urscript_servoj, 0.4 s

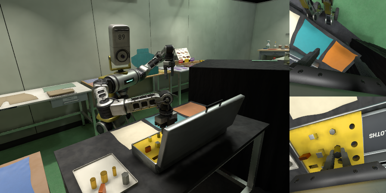R joints 80 43 -73 80 81 -99 58, 523 -260 90, 0 0 -100, 38 92 0, 20. L joints 154 67 -119 121 125 -104 52, 299 280 282, 0 0 -100, 0 100 0, 110. Torso joints 358. Base. Camera 855 -955 557, -52 80 -31, 85 53 -6
servoj([1.4001, 0.7444, -1.2748, 1.3931, 1.4173, -1.7250, 1.0095]) # right
rq_move(207) # right
servoj([2.6829, 1.1650, -2.0810, 2.1093, 2.1898, -1.8231, 0.9146]) # left
rq_move(0) # left
set_torso([0.358])
set_base([0.000, 0.000, 0.0000])

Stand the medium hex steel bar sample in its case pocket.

servoj([1.3852, 0.7442, -1.2778, 1.3921, 1.4091, -1.7100, 1.0070]) # right
rq_move(222) # right
set_base([0.000, 0.000, -0.0002])
